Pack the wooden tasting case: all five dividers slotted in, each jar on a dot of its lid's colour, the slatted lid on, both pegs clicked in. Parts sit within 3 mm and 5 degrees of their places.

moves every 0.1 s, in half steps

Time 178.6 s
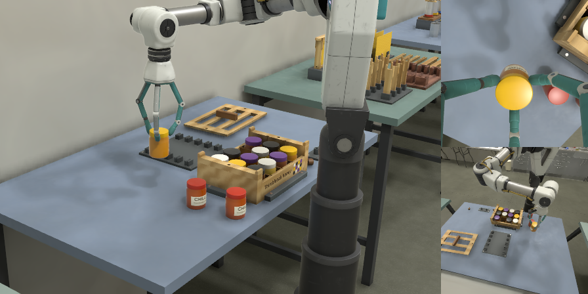C522 R465652661499600500584501446047t500470699i525515699m474515700e525576722

R640494604
R640496606500502498500
R638494606500504498500
R638494606
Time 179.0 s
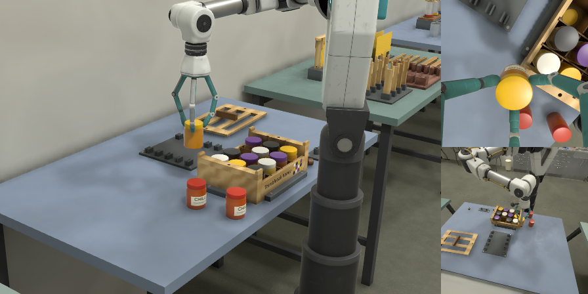C522 R488652679499600499583500445047t500470699i525515699m474515700e551567735

R638494604502504498500
R638496604
R636500600500504498500
R628508597e650400486
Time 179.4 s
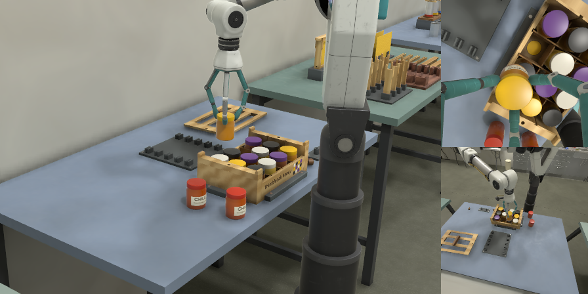C522 R510652697499600500582500443047t500470699i525515699m474515700e579551739

R604522577
R568536550
R534538523
R513526507
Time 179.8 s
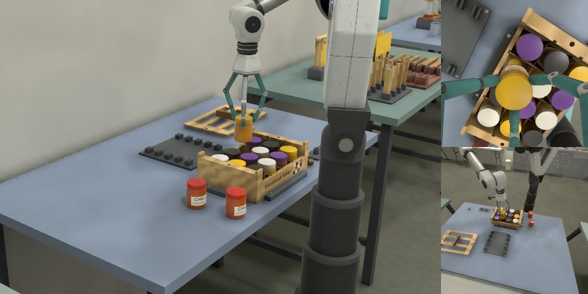C522 R521658705500600499582500443047t500470699i525515699m474515700e592542737

hold
R502500498
hold
hold
hold
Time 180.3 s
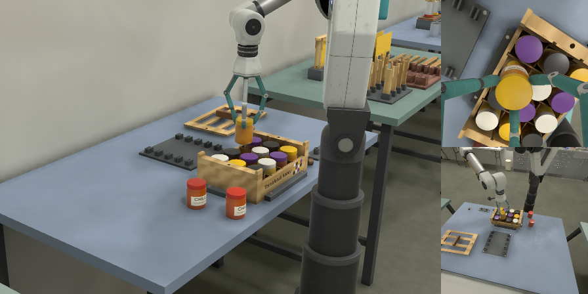C522 R521659706500600499582500443047t500470699i525515699m474515700e592543737

hold
R498494496
hold
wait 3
R502504494502500502500
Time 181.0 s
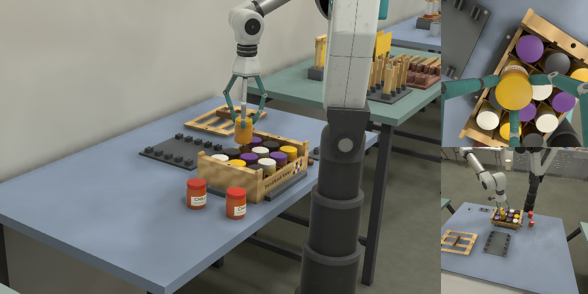C522 R521659706500600500582500442047t500470699i525515699m474515700e592543737

R504516494
R505538492
R502558496
R502576496
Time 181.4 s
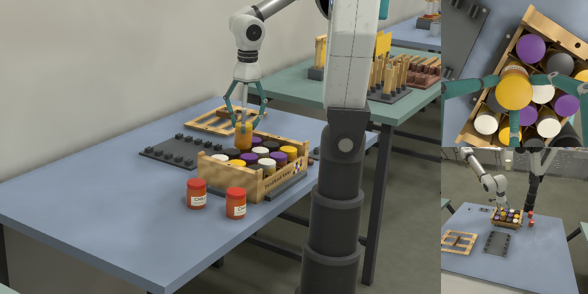C522 R521664705499600500582501442047t500470699i525515699m474515700e590545738

R500582498
R502572496
R502554496
R502532496
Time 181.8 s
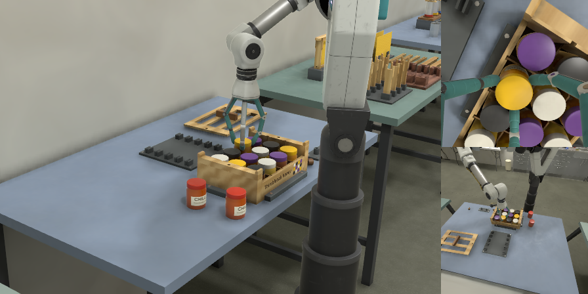C522 R521677705499600500582501443047t500470699i525515699m474515700e584550739

R502516498
R502506498
R502502498
hold
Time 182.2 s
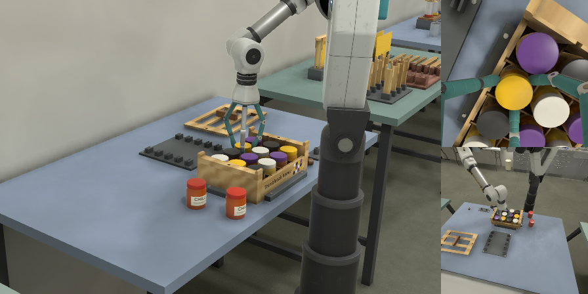C522 R521680705499600500582501443047t500470699i525515699m474515700e583551739

Ri485493496m517492495
R502498496
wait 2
Rt500506499i492496498m508495498
Rt500499500i500500501m500500501
R502496496i501501500m499500500
R502492498t500499500i501501500m499501500
R502476498t500499500i502501500m499501500
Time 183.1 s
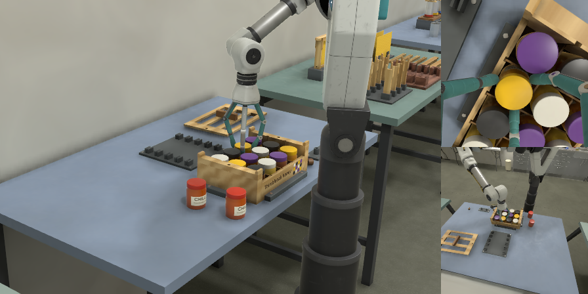C522 R521679705499600500582501442051t500468699i527516699m472516700e583551739

R498458500502498500500t500498500m499501500
R487442509502488500500i501501500
R470438526500472500500t500499500
R440458551500448500500i501501500
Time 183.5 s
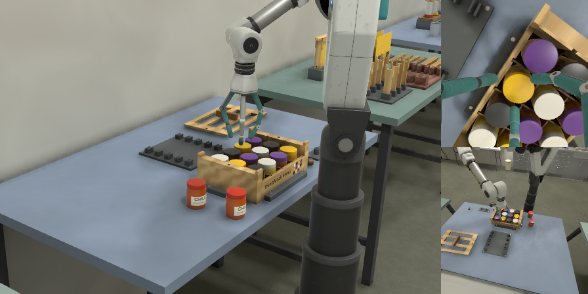C522 R518671708499600501587501450054t500466699i528517700m471517700e585548739

R414486573500426500500
R394510587500410500500m499500500
R388520595500402500500i501500500
R388522597500400500500
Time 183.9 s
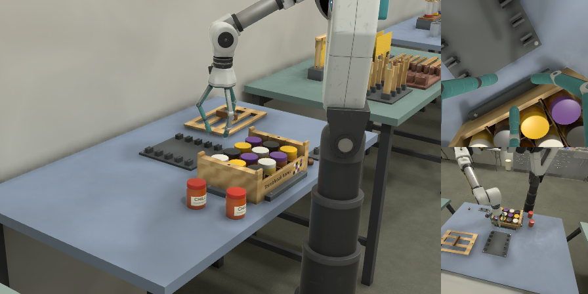C522 R501672722500600500600500497055t500466699i529517700m470517700e579554739

R388522597500400500500
R390522597502400500500
R388522597502400500500
R388522597502400502500e403558480
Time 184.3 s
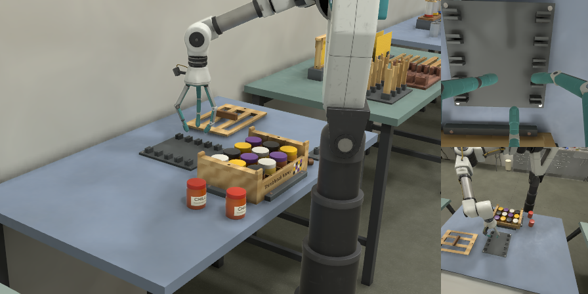C522 R483677739500600499586500551055t500466699i530517700m470517700e565564738

R390522595502400502500e394558473
R392522595502402502500e383554464
R398520590502406502500
R418516571502424502500
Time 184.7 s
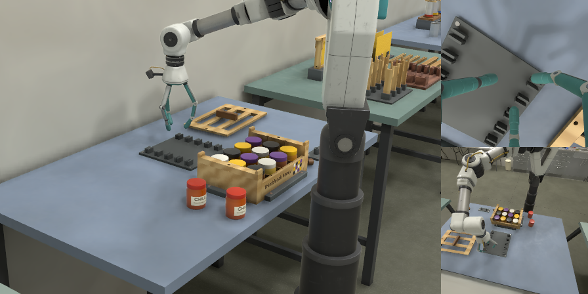C522 R464681755500600499547501588055t500466699i530517700m470517700e547573733

R442510549502444502500
R470504528504468500500
R489498511504484500500
R498496502
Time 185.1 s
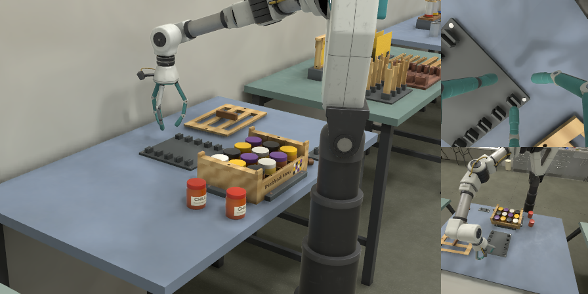C522 R459682760501600500529500596055t500466699i530517700m470517700e537577728

hold
R502496498
hold
B500497496
B501486483
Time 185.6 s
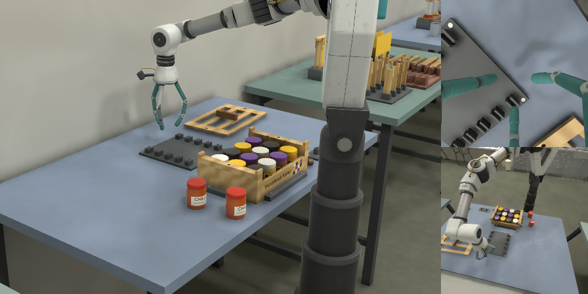C522 R459682760500600500529500596055t500466699i530517700m470517700e537576729

B502472466
B503459450
B503451441
B503449439
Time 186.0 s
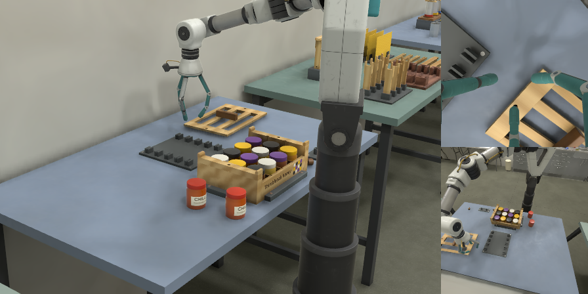C522 R482681787501600501541499591055t500466699i530517700m470517700e555577746

B503454444
B503465455
B502480472
hold
